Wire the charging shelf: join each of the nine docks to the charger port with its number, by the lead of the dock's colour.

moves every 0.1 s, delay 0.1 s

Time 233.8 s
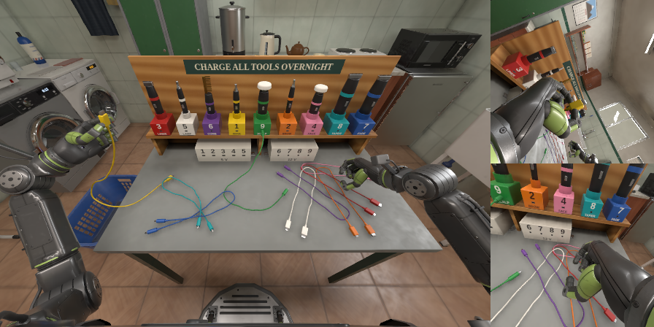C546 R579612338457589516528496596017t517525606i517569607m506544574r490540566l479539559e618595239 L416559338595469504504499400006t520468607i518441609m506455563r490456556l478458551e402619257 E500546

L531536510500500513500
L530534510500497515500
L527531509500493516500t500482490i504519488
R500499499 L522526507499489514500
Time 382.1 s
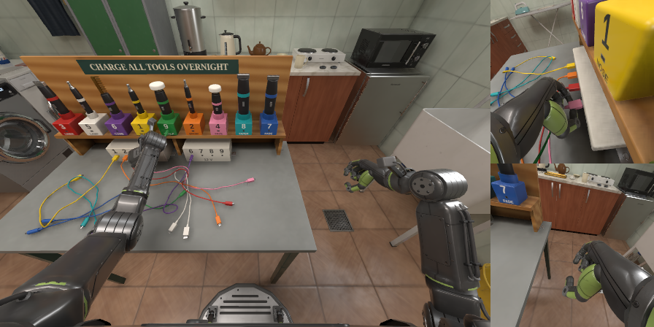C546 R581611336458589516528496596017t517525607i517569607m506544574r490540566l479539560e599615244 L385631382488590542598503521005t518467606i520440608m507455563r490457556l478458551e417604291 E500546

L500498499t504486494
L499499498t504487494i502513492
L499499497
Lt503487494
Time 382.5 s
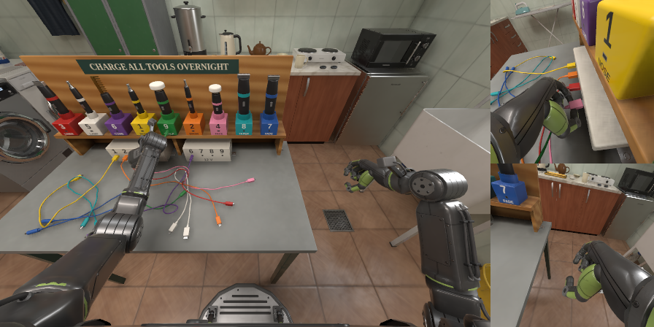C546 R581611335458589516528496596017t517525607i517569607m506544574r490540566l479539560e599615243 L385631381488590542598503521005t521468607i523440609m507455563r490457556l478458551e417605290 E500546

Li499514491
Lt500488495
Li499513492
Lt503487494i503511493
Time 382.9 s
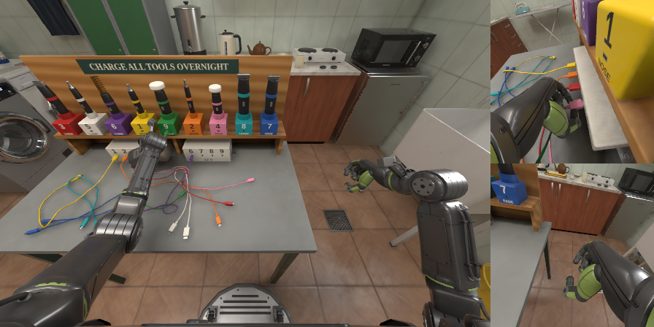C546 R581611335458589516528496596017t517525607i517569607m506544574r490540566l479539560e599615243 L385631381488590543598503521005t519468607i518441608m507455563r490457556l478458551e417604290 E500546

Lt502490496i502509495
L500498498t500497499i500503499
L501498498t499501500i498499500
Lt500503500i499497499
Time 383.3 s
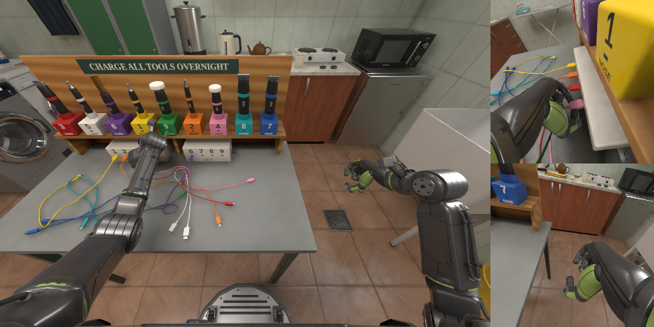C546 R581611335458589516528496596017t517525607i517569607m506544574r490540566l479539560e599615243 L385630381488590543598503521007t519469608i518440609m507455563r490457556l478458551e417605290 E500546

L501499499t500505500i499496499
L499498503t499507501i499493499m500501505r500501504l501502503
L497498506t498503499m500501506l500501503
L497498504t499500499i500497500m500500506r500502507l500501504
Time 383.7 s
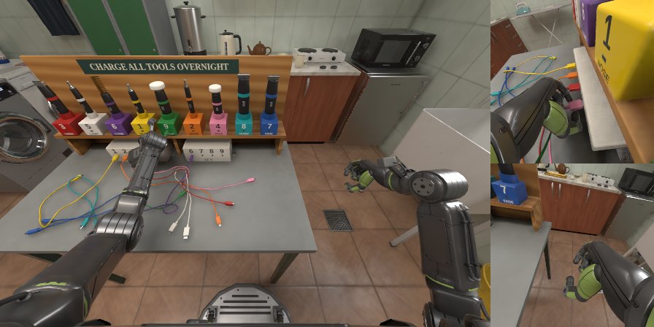C546 R581611335458589516528496596017t517525607i517569607m506544574r490540566l479539560e599615243 L384630382488590543598503521016t518475608i517433608m507456567r490458559l478459553e417603291 E500546

L498499501m500500506r500501504l500501502
L498499500m500500505l501502504
Lt500495500i501505501m500501504r500500504l501502505
Ll501501504
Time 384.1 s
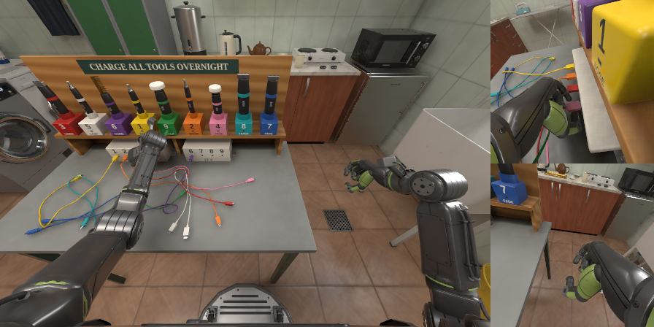C546 R581611335458589516528496596017t517525607i517569607m506544574r490540566l479539560e599615243 L384630383487590543598503522013t518473607i517434608m507456573r490459563l479461558e417603292 E500546

Li501505500
Lt500501500i501506500
Lt500503500i500506500
Lt500501499i500501499
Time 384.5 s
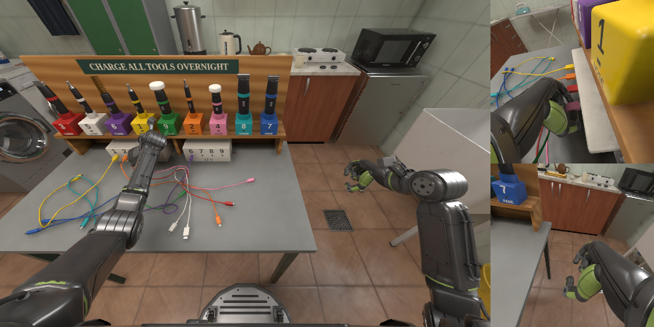C546 R581611335458589516528496596017t517525607i517569607m506544574r490540566l479539560e599615243 L384630383487590543598503521008t517472607i519441609m507457574r490459566l479461560e417603292 E500546

Lt500495497i500503497m500500499r500500499l500499499
Lt501489496i501506495m500500497r500500497l500500497
Lt501488495i502509494l501500497
Lm500500497r500500497l501500497
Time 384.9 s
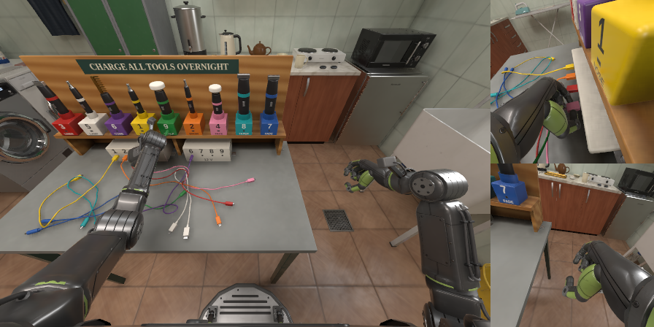C546 R581611335458589516528496596017t517525607i517569607m506544574r490540566l479539560e599615243 L384630383488590543598503521006t517469606i518440608m507457571r490459564l479461557e417603291 E500546

Lt501489495i502512494m500500497r500500497l501499497
Lm500500497
Lm500500497r500500497l500500498
Lm500500497l500500498
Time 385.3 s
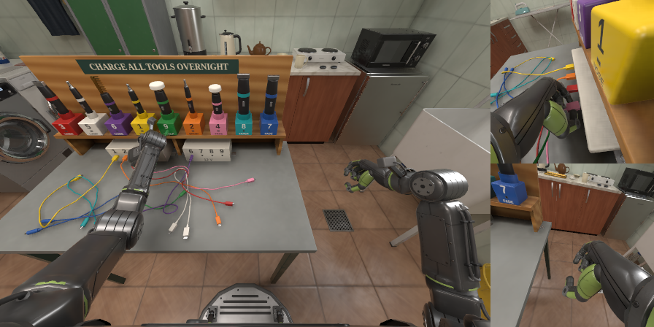C546 R581611335458589516528496596017t517525607i517569607m506544574r490540566l479539560e599615243 L384630383488590543598503521005t517468607i518440608m507457568r490460560l479460554e417603292 E500546

Lm500500497r500499497l500500498
L499499500500499500500t502481489i504519487l500499499
L499498501500498500500t504472481i507527478m500499498l500499499
L499497502501496500500t505470479i507529476r500499499
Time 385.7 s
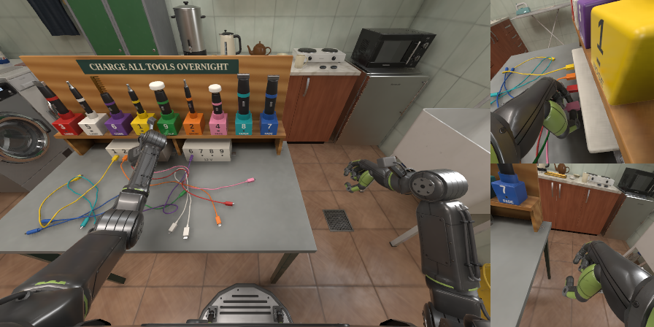C546 R581611335458589516528496596017t517525607i517569607m506544574r490540566l479539560e599615243 L384630383487590542597504522005t517468607i518440608m507456565r490459558l479460552e418602292 E500546

L500496504502493500500t505469478i507530475m500499498r500499499l500499499
L499496506r500499498
L497498507501502500500l500499499
L497499506r499499499
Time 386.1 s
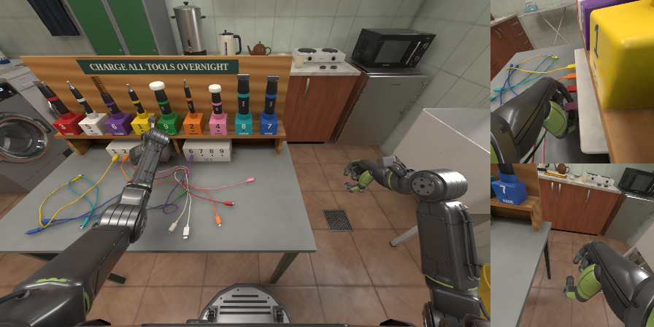C546 R581611336458589516528496596017t517525607i517569607m506544574r490540566l479539560e599615244 L384630385485589543596503526005t514467606i518439609m507455563r490458556l478459551e419600295 E500546

L497500505501497500500
L499500505502492500500
L501499506502490500500
hold
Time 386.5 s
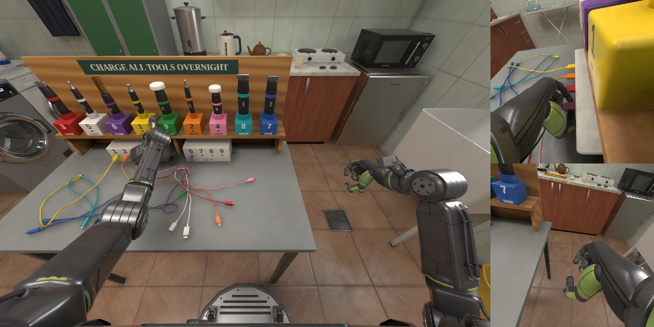C546 R581611336458589516528496596017t517525607i517569607m506544574r490540566l479539560e599615244 L384630386481588543594503535004t512465606i518437609m507455563r489457556l478458551e421598298 E500546

L498499505500501500500t511473480i508532473
L497498505500505500500
hold
hold
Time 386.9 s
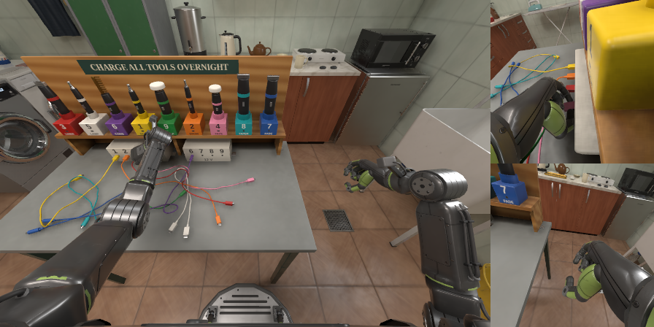C546 R581611336458589516528496596017t517525607i517569607m506544574r490540566l479539560e599615244 L384630386483589543595503532004t512465605i518437609m507455563r489457556l478458551e421599297 E500546

L498498505
hold
L498498504
L499499502
L499499501
L500499501
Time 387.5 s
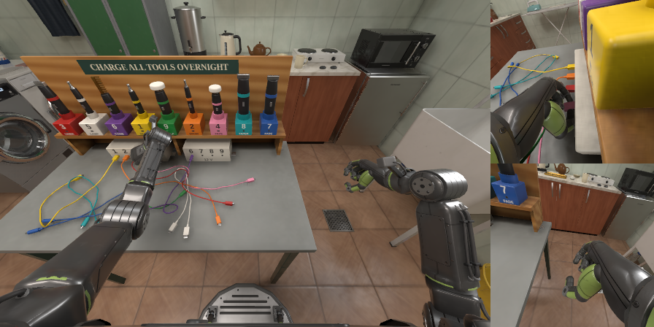C546 R581611336458589516528496596017t517525607i517569607m506544574r490540566l479539560e599615244 L384630385482588543595504531004t512465605i518437609m507455563r489457556l478458551e421599296 E500546

L500499500
hold
hold
Lt511472481
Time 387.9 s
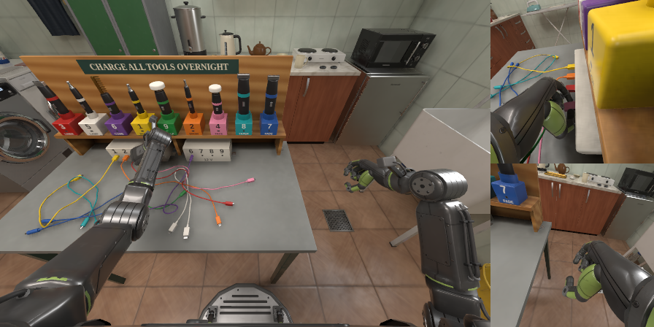C546 R581611336458589516528496596017t517525607i517569607m506544574r490540566l479539560e599615244 L384630385483588543595504531004t513465606i518437609m507455563r489457556l478458551e421600296 E500546

L500499500
L500499499
L500499498
L500499498500499499500
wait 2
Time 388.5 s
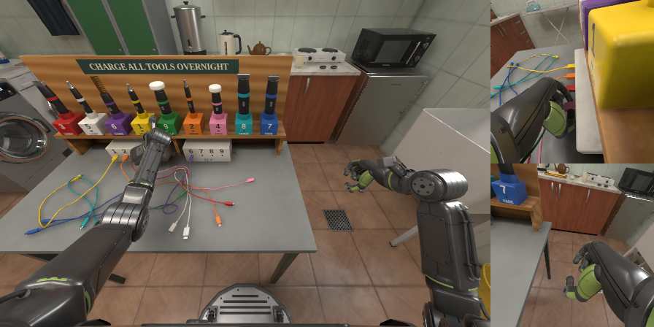C546 R581611335458589516528496596017t517525607i517569607m506544574r490540566l479539560e599615243 L385630384483589543595503531004t513465606i518437609m507455563r489457556l478458551e421600295 E500546

Lt507485492i504519489
L501499498t500500499i500501500
L502500499t500502500i501498500
L503499499t499504500i500495500
L504493496t501506500i500494499m500501503r500501502l500501501
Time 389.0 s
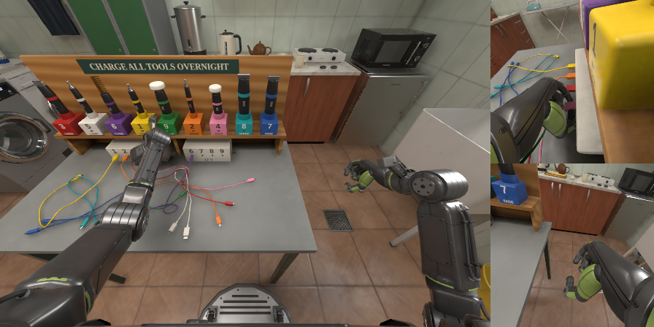C546 R581611335458589516528496596017t517525607i517569607m506544574r490540566l479539560e600615243 L385630384483589543595503531008t513468606i518435609m507455563r489457556l478458551e421600295 E500546

L503487493t502502500i500499499m500501505r500500503l500500503
L501484487t502505500i499497498m500501507r500501504l501502505
L499483480t502504500i499498499m500500506l501501503
L499481471500501500500t502504500i499498499m499500506r501503504l501503504e485514481
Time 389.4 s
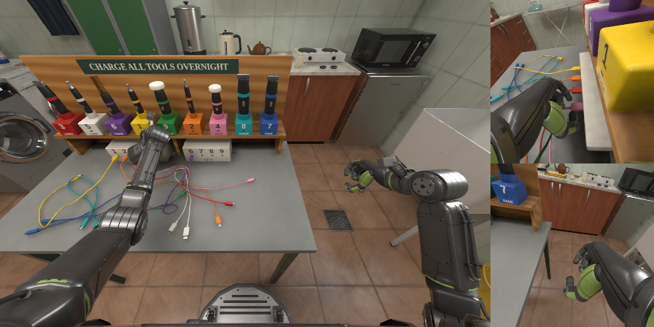C546 R581611335458589516528496596017t517525607i517569607m506544574r490540566l479539560e599615243 L386624379483589543595503532015t515473606i517431608m507457570r490458560l478460555e419603292 E500546

L498479467500502500500r500502504
L499486477i500501500l501501503
Lm500500501r500500502
Lr500500502
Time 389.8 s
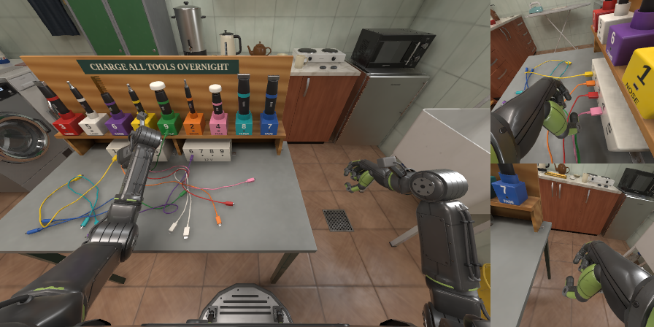C546 R581611335458589516528496596017t517525607i517569607m506544574r490540566l479539560e599615244 L386618370484588544595503530016t517475606i517431608m506457574r490460564l479462558e414607286 E500546

Ll500499501
hold
hold
L503495488500507500500
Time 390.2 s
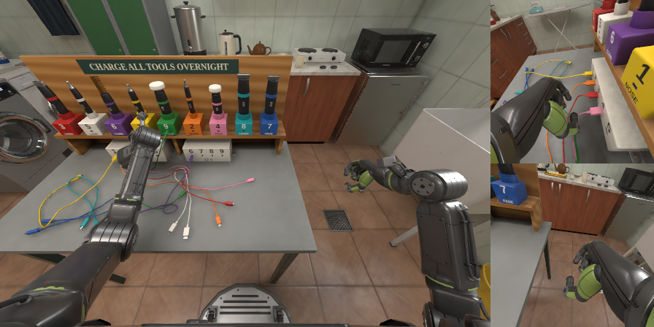C546 R581611335458589516528496596017t517525607i517569607m506544574r490540566l479539560e599615243 L386619370484589543595503530016t517475606i517431608m506457574r490460566l479461559e414607286 E500546

L507492479500515500500
L508494480500518500500
L510498485500519499500
L511501488500519499500
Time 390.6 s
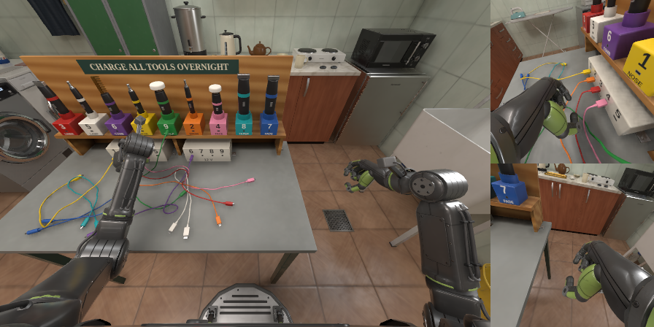C546 R581611335458589516528496596017t517525607i517569607m506544574r490540566l479539560e599615244 L390617363495589546600503505016t517475606i517431608m506457574r490460566l479461559e409613275 E500546

L510501490501519500500
L510500490501519500500e484504477
L510499489500519500500
L510499489500519500500
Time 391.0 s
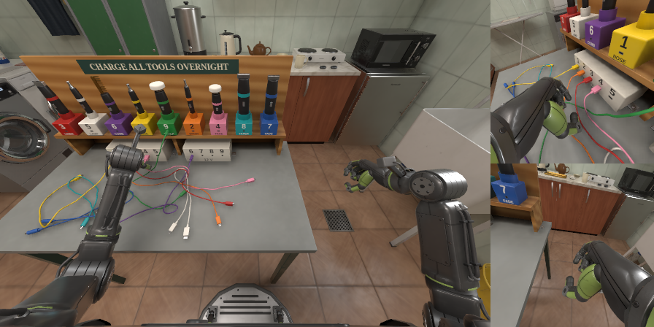C546 R581611336458589516528496596017t517525607i517569607m506544574r490540566l479539560e599615244 L395617358508588546597503476016t517475606i517431608m506457574r490460566l479461559e402615265 E500546

L510500489500519499500
L511500489500519499500
L510500489500519500500
L510500490500519500500
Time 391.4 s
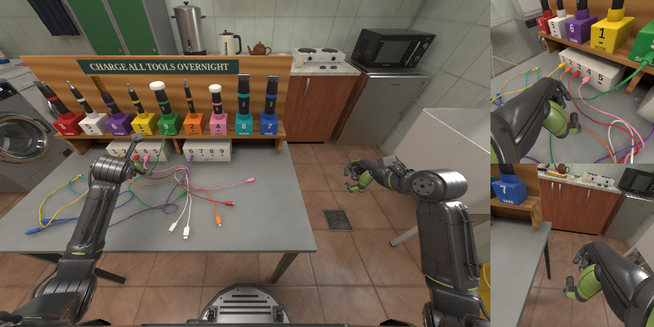C546 R581611336458589516528496596017t517525607i517569607m506544574r490540566l479539560e599615244 L400617354521589541586503449016t517475606i517431608m506457574r490460566l479461559e397615256 E500546

L510499490501519500500
L511499490501519500500
L511500490500519500500
L510500490500519499500
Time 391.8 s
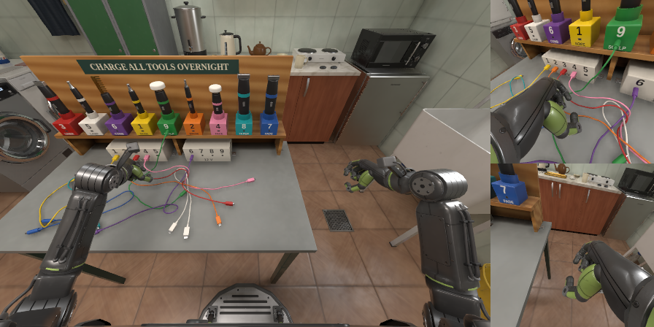C546 R581611336458589516528496596017t517525607i517569607m506544574r490540566l479539560e600615244 L406618350532589534568504427016t517475606i517431608m506457574r490460566l479461559e392614249 E500546

L510500490500519499500
L511500490500519500500
L511500490500519500500
L511500490500519500500
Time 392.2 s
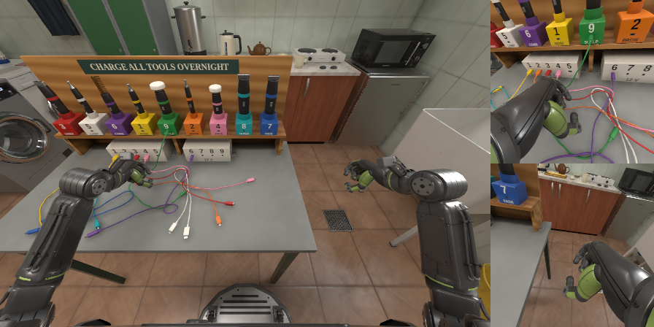C546 R582611336458589516528496596017t517525607i517569607m506544574r490540566l479539560e600615244 L411618345540589523544504410016t517475606i517431608m506457574r490460566l479461559e387610244 E500546

L511500491500519500500
L512500491500519499500
L512500491501519499500
L511500490501519500500
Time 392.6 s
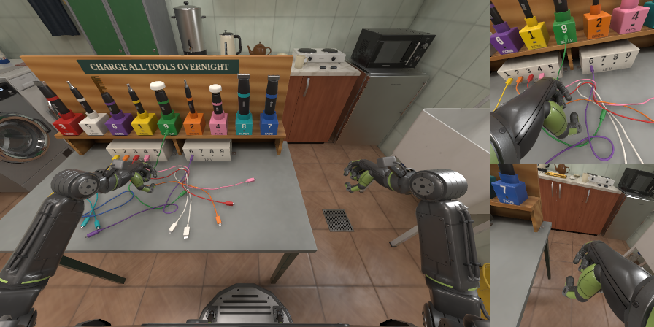C546 R582611336458589516528496596017t517525607i517569607m506544574r490540566l479539560e600615244 L416618341545588511516504401016t517475606i517431608m506457574r490460566l479461559e383607242 E500546

L511500490500519500500
L512499491500519500500
L512499491500519500500
L513500491500519500500
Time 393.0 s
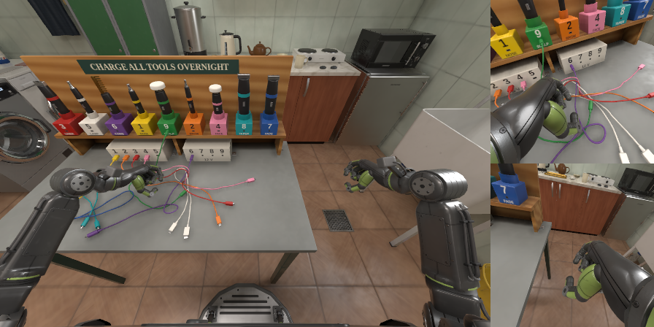C546 R582611336458589516528496596017t517525607i517569607m506544574r490540566l479539560e600615244 L422619336546589498486504401016t517475606i517431608m506457574r490460566l479461559e381604244 E500546

L512500491500519500500
L512500491500519500500
L512500490500519500500
L513500490500519500500
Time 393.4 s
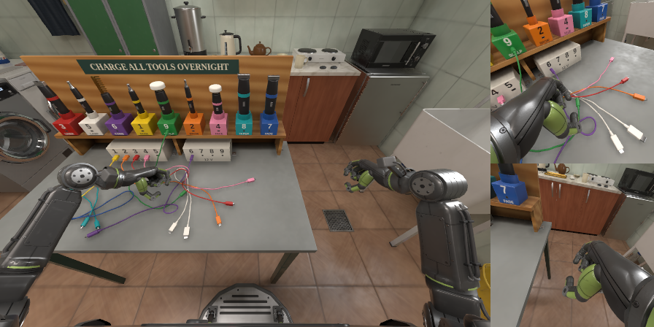C546 R582611336458589516528496596017t517525607i517569607m506544574r490540566l479539560e600615244 L427619332543589484459504409016t517475606i517431608m506457574r490460566l479461559e381602248 E500546

L513499491500519500500
L513499491500519500500
L513500490500519500500
L513500490500519499500
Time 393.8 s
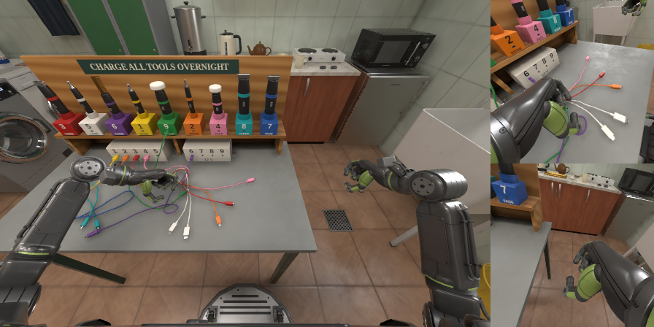C546 R581611336458589516528496596017t517525607i517569607m506544574r490540566l479539560e600615244 L432619327537589473434504425016t517475606i517431608m506457574r490460566l479461559e382602254 E500546

L513499491500519499500
L513499491501519500500
L513500490501519500500
L513500490500519500500
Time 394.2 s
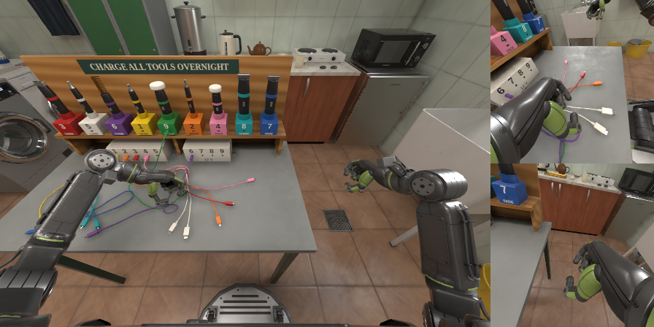C546 R581611336458589516528496596017t517525607i517569607m506544574r490540566l479539560e600615244 L438620323528589464415505447016t517475606i517431608m506457574r490460566l479461559e385602261 E500546

L513499490500519500500
L513500489500519500500
L514501489500519500500e507497515
L513504488500518500500e503495512
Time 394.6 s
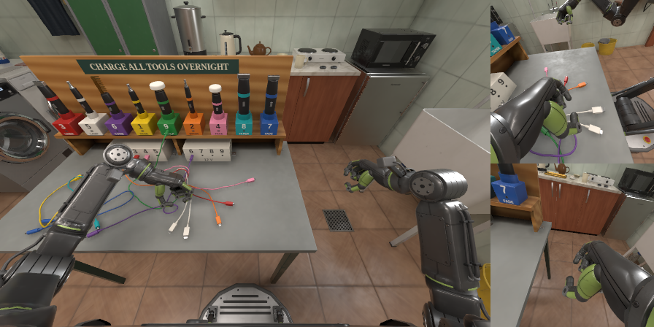C546 R581611336458589516528496596017t517525607i517569607m506544574r490540566l479539560e599615244 L443620318516589457403505474016t517475606i517431608m506457574r490460566l479461559e389602268 E500546

L511509486500515500500e503499507
L508514486500510500500
L505515488501505500500
L502510492500502500500
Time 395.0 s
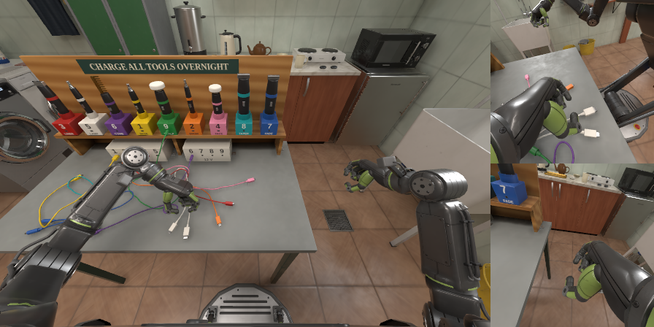C546 R581611336458589516528496596017t517525607i517569607m506544574r490540566l479539560e599615244 L447626313508589455401504491016t517475606i517431608m506457574r490460566l479461559e390603269 E500546

hold
hold
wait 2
L500503496501496500500
L499508493501493500500
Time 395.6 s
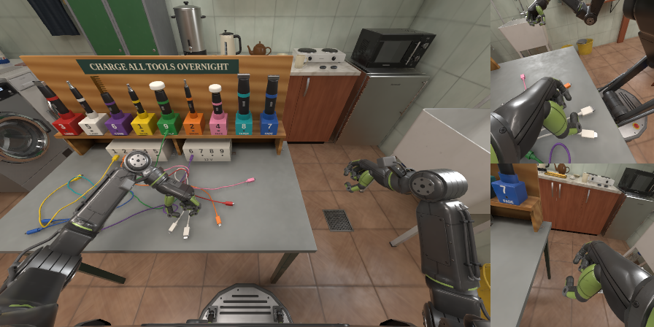C546 R581611336458589516528496596017t517525607i517569607m506544574r490540566l479539560e599615244 L447627312508589455401504490016t517475606i517431608m506457574r490460566l479461559e389604267 E500546

L498513489500490500500
L499515487500487500500
L499513489501488500500
L499511491501491500500
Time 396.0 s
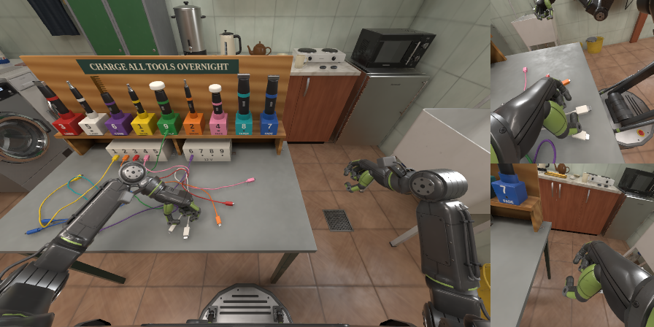C546 R581611336458589516528496596017t517525607i517569607m506544574r490540566l479539560e600615244 L447633308515589458403504474016t517475606i517431608m506457574r490460566l479461559e385605257 E500546

L499511494500494500500
L500511497500497500500
L500511499
L500510499
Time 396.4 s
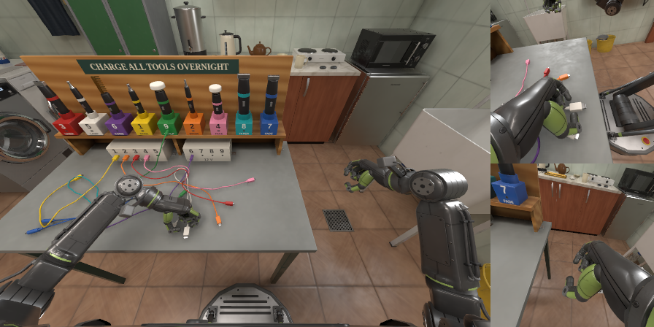C546 R581611336458589516528496596017t517525607i517569607m506544574r490540566l479539560e599615244 L447637306518590460406504467016t518475606i517431608m506457574r490460566l479461559e384606253 E500546

L499510498500500500500
Lt496501501
Lt494502501
hold
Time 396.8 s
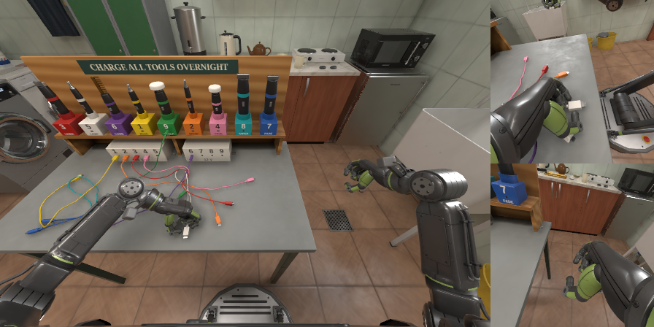C546 R581611336458589516528496596017t517525607i517569607m506544574r490540566l479539560e599615244 L446640306517590459406503467015t519474606i517431607m506457574r490460566l479461559e384606252 E500546

Lt496502501
Lt495502502
L500501500t495503502
L500501500500500500500t497498501i501505500
Lt499497501
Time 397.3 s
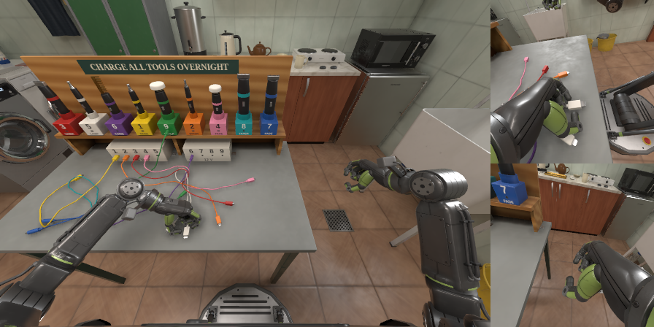C546 R581611336458589516528496596017t517525607i517569607m506544574r490540566l479539560e599615244 L447639306518590460406504467016t518474606i517431608m506457574r490460566l479461559e384606252 E500546

Li500505500
Lt499497500i500505500
Lt499497500i501505500
Lt499497500i501505500
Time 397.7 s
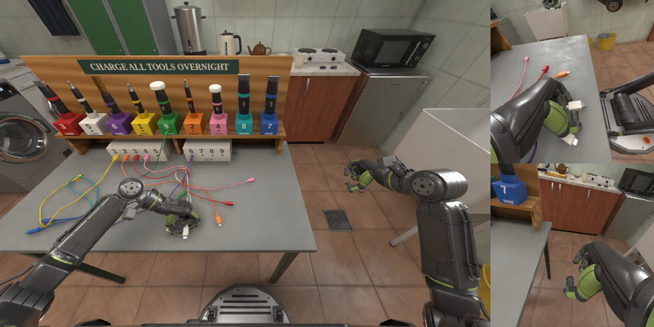C546 R581611336458589516528496596017t517525607i517569607m506544574r490540566l479539560e600615244 L447640306518590460406503466009t519471606i518437608m506457574r490460566l479461559e385606252 E500546

Lt499497501i501505500
Lt499497499i501504498
L501501499t500488495i502511493m500500498r500499498l500500498
Lt501481490i504518487m500500497r500500497
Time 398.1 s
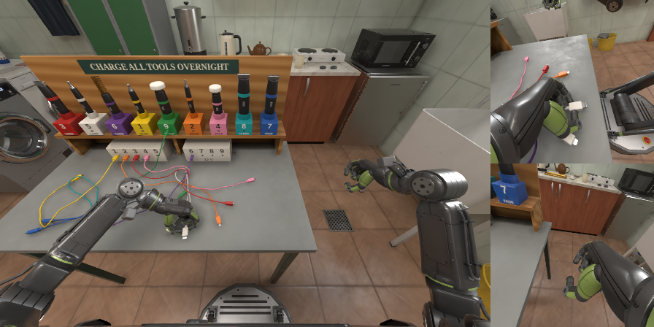C546 R581611336458589516528496596017t517525607i517569607m506544574r490540566l479539560e600615244 L447640306518590460406503466006t519470606i519440608m506457574r490460566l479461559e385606252 E500546

L501500499t501480489i504520486m500500497l501500497
L501494499497500499500t501478488i505522486m500500497r500500497
L500486500494500498500m500500497r500500497l501499498
L500476501491500496500t500481489i504519488m500500497l501499498
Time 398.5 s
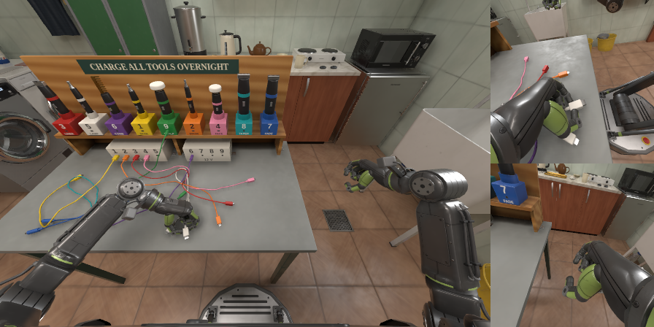C546 R581611336458589516528496596017t517525607i517569607m506544574r490540566l479539560e600615244 L447638306519588457406503466005t520469607i518440608m506457570r490460562l479461556e385606254 E500546

L499470501489499496500t499486492i503515491m500500497r500500497l500500498
L495469504488495496500t498490494i502511493m500500497l500500498
L492472507489492495500m500500497r500499497l500500498
L494483505493494497500m500500497l500499498
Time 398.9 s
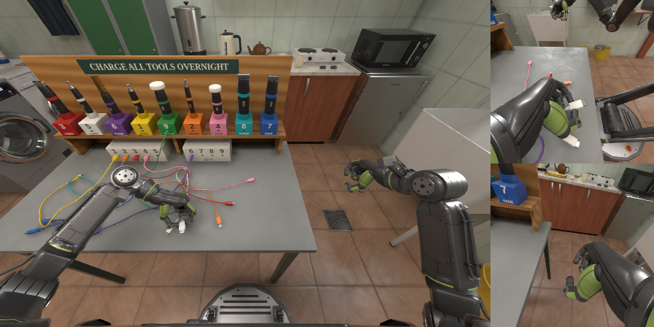C546 R581611336458589516528496596017t517525607i517569607m506544574r490540566l479539560e599615244 L446626306526579444408503461005t519468607i518440609m506457566r490460559l479460554e384603258 E500546

L497493501
Lm500499498r500499499l500499498
hold
hold
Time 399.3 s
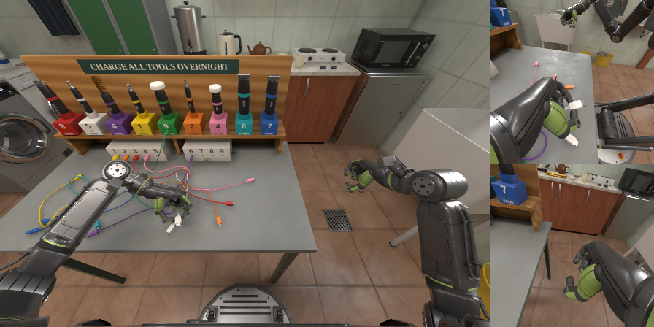C546 R581611336458589516528496596017t517525607i517569607m506544574r490540566l479539560e600615244 L445622307530576442410503457006t518468607i518440609m506456563r490459557l478459551e384603258 E500546

Lm500499500r499499499l500499500
L500500499
hold
L500500499
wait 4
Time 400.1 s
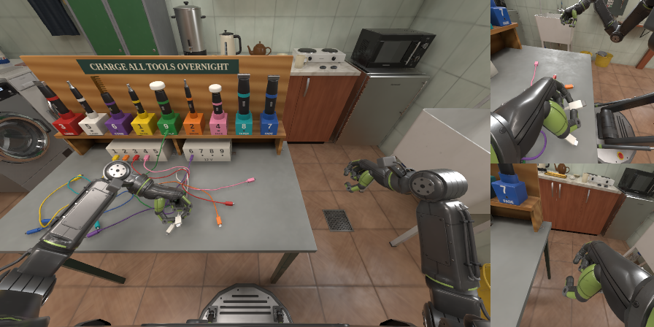C546 R581611336458589516528496596017t517525607i517569607m506544574r490540566l479539560e600615244 L445623307530576442409503458006t518468607i518440609m506455563r490458556l478458551e384603258 E500546

L493493505497493498500
L487487511493485496500
L484484513492482495500
L485484512493483495500
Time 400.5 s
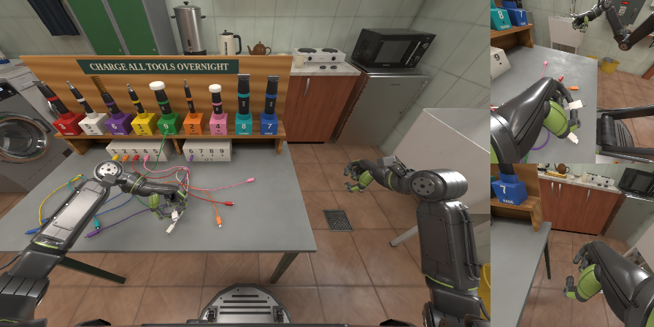C546 R581611336458589516528496596017t517525607i517569607m506544574r490540566l479539560e600615244 L441618311544570443419503442006t518468607i518440609m506455563r490458556l478458551e381601255 E500546

L485485512493483494500
L485485512494483494500
L484485512494483494500
L484485512494483493500
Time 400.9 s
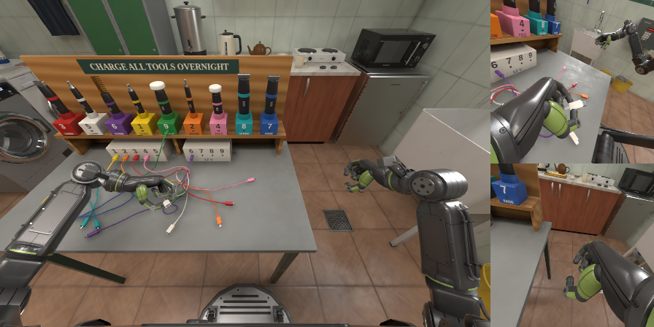C546 R582611336458589516528496596017t517525607i517569607m506544574r490540566l479539560e600615244 L435611317563559451437503423006t518468607i518440609m506455563r490458556l478458551e378599250 E500546

L481486514495483493500
L478488517496483494500
L473490520497482495500
L468492524498481495500
